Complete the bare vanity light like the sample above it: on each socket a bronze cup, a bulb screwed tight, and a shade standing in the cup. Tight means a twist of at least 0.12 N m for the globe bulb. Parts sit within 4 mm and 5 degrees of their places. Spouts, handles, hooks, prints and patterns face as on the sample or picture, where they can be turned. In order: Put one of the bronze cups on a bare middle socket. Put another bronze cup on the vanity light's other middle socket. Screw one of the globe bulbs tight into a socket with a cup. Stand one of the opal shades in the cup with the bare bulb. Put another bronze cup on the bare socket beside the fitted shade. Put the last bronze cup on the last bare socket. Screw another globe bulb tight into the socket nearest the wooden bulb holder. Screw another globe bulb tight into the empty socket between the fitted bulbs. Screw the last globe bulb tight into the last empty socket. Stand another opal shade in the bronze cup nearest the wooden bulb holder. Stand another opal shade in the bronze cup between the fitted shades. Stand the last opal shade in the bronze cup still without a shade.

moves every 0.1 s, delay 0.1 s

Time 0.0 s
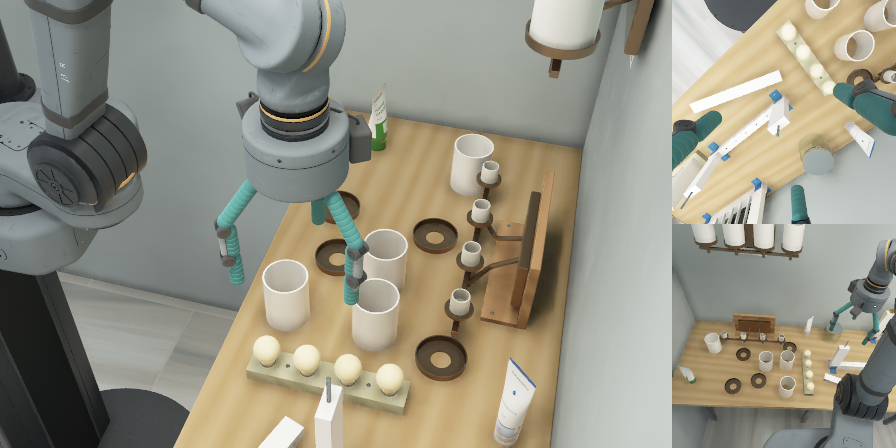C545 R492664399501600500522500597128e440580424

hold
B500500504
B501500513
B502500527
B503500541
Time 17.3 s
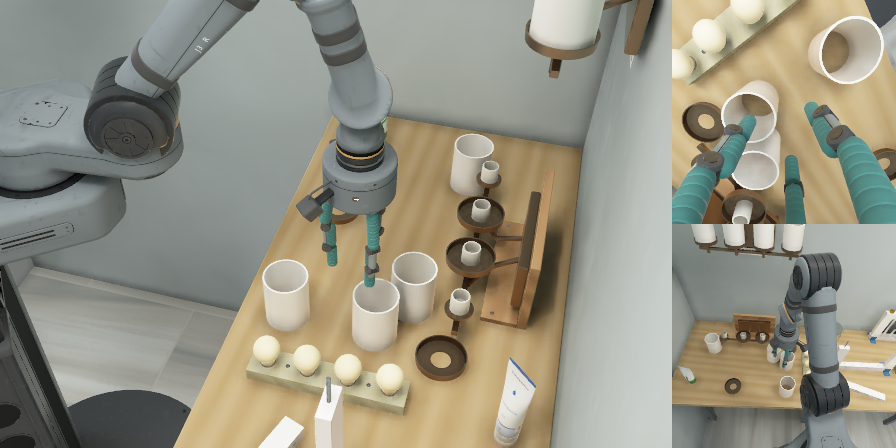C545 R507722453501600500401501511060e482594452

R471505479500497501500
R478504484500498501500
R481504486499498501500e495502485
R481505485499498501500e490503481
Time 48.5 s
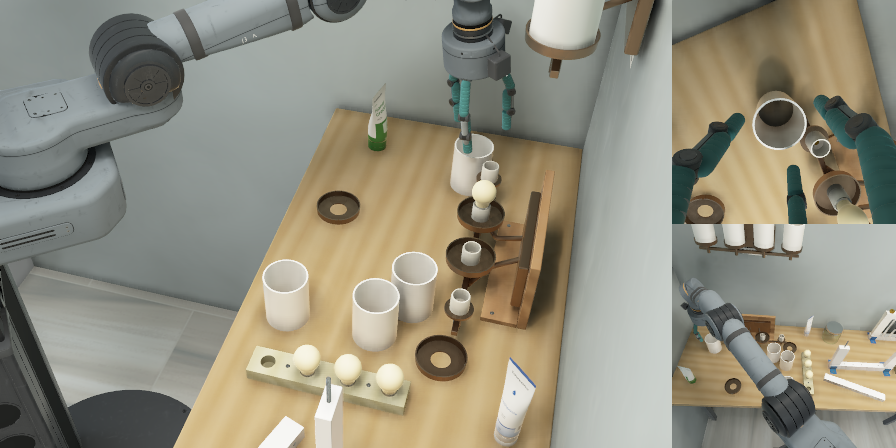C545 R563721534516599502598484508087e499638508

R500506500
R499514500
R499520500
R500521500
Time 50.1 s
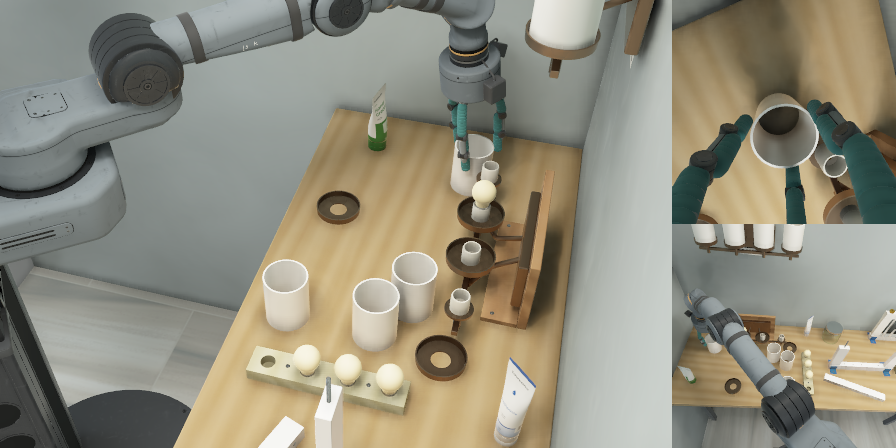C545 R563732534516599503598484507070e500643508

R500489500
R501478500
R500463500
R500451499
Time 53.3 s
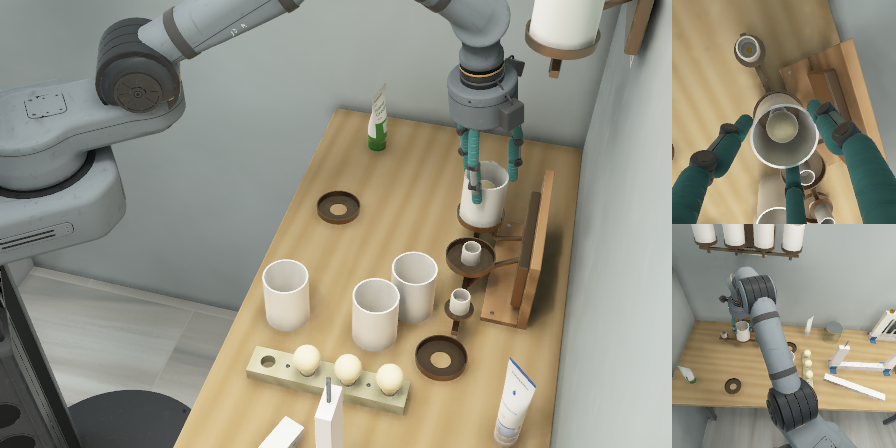C545 R561715495516599502598484507070e498615484

R500501500500500500512
hold
hold
hold
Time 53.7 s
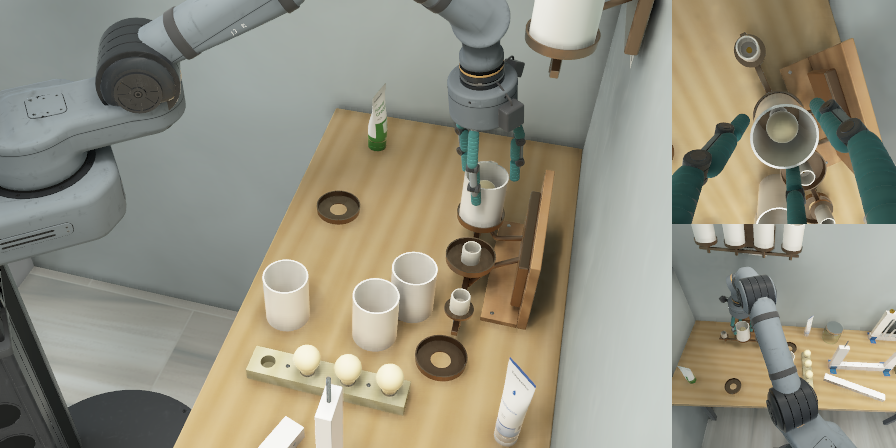C545 R561715495516599502598484507081e498615484

R500498500
R498490501
R493482504
R478481511500497501500
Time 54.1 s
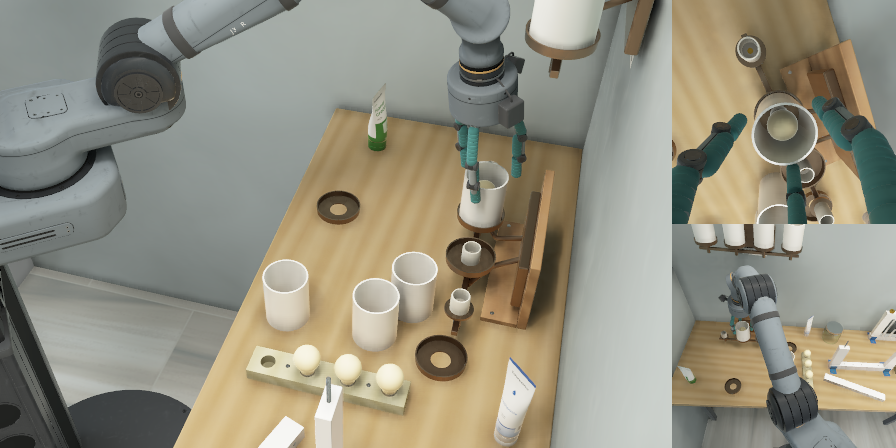C545 R561713495516599502598484507082e497614484

R462486518499493502489
R453496522498490503500
R451506522497488504477
R451515520497487504500
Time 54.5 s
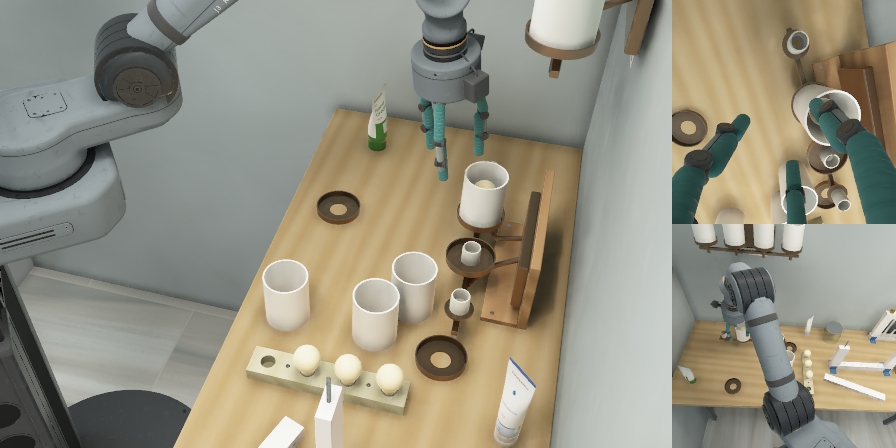C545 R544708502513599502597486518072e488604489

R452520518498486504478
R453524516498486505500
R454528515498486505482
R456532512499486504500
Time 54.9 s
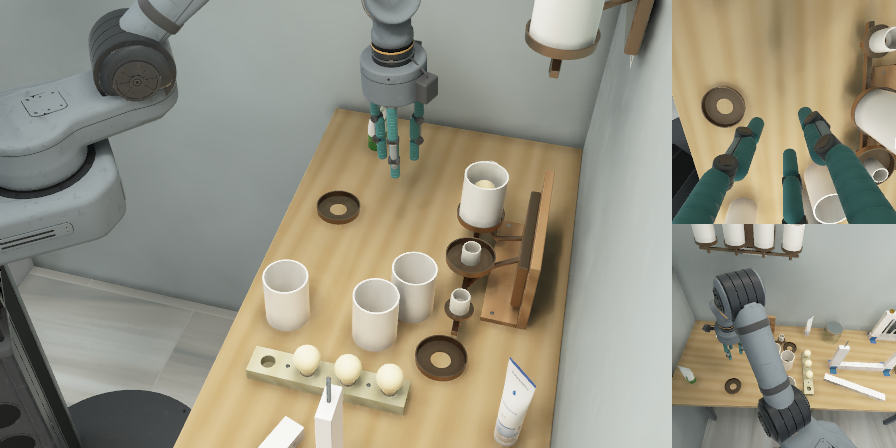C545 R524718510508600501592493538045e482600496

R459535508499486504484
R464538502499487504500
R470539497499489504500
R480533493500492503500
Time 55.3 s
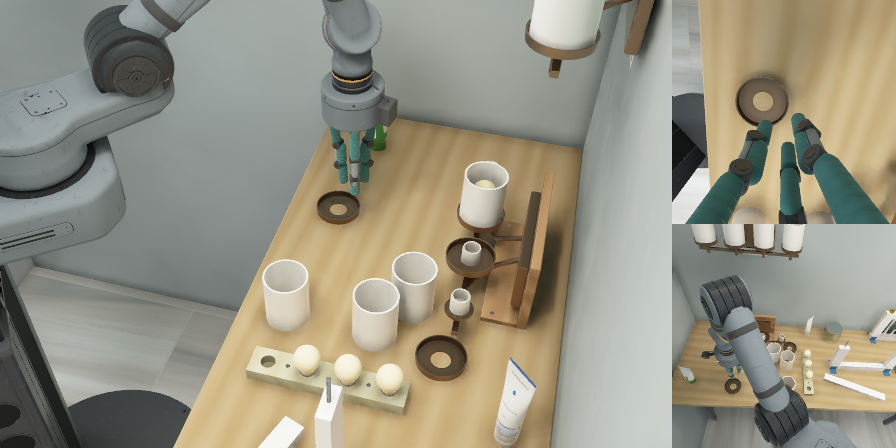C545 R507733512502600500583498556027e483605503

R489524492500495502500
R496512494
hold
R500500500
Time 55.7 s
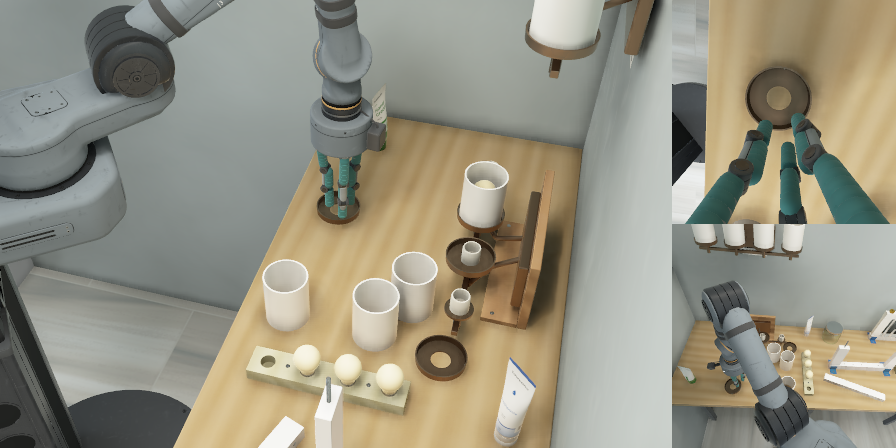C545 R503742509500600500579500561026e488612504

hold
R500501500
R500508500
R500516500
R500519500
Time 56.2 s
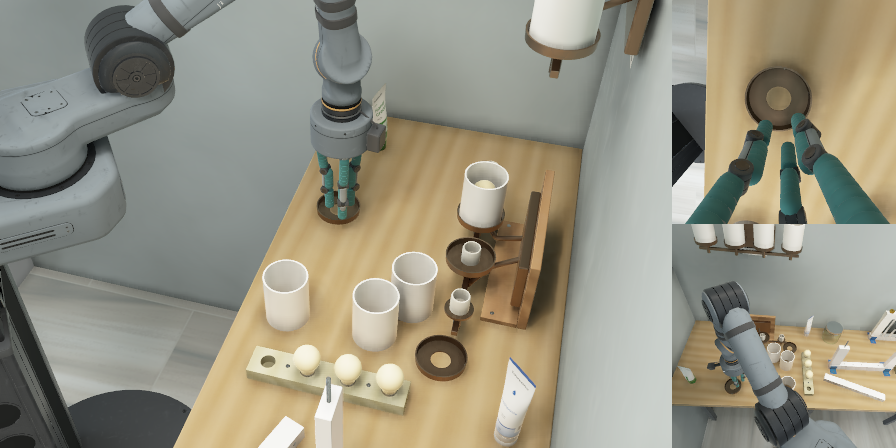C545 R503743509500600500579500561027e489613504

R500517500500499500490
R501510498
R500503497
R500502496
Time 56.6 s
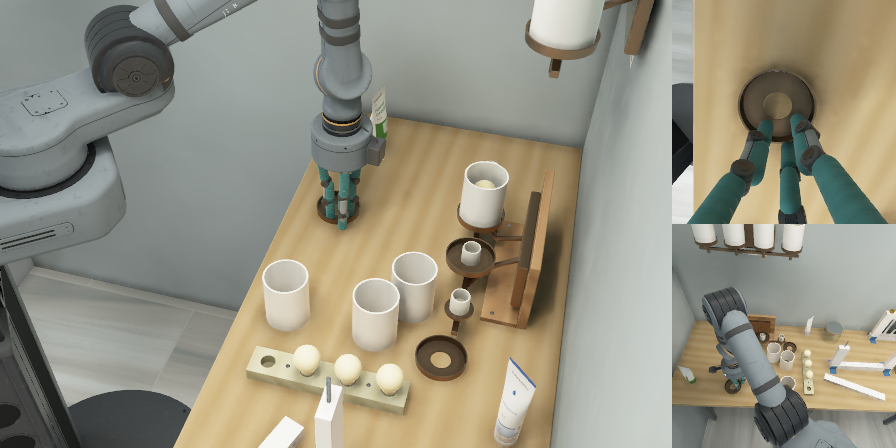C545 R503750509500600500579500562022e492618505

R500501498
R500501499500501500490
hold
hold
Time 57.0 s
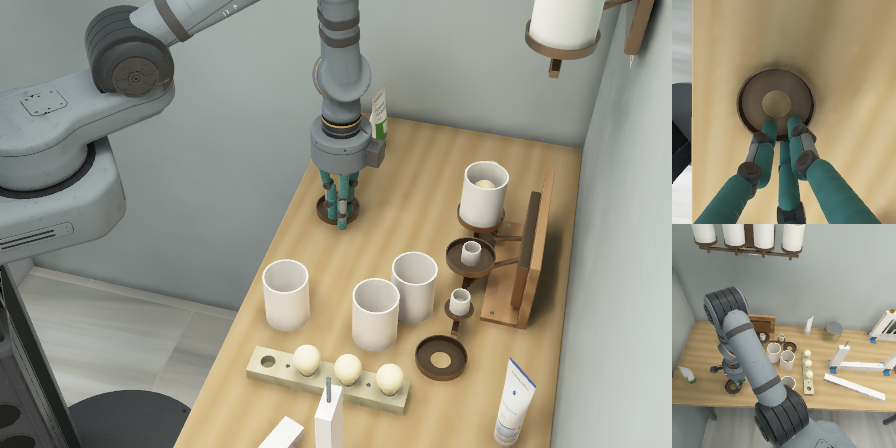C545 R503750508500600500579500561014e492619504

hold
hold
hold
hold
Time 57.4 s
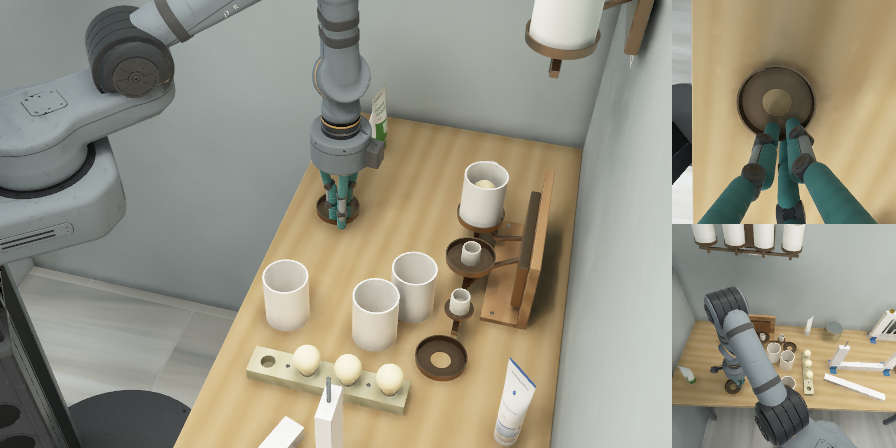C545 R503750508500600500579500561010e492619504

R501501501500500500504
hold
hold
hold
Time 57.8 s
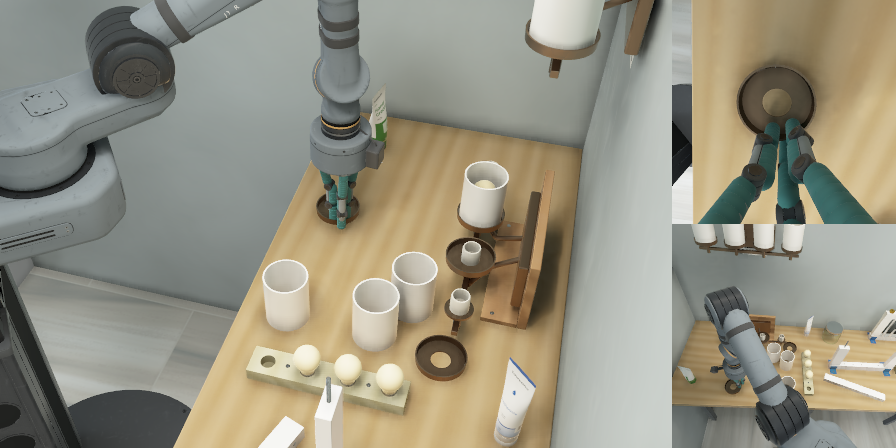C545 R503750508500600500579499561010e493619504

hold
R501492501
R503482501
R509470501500505500500
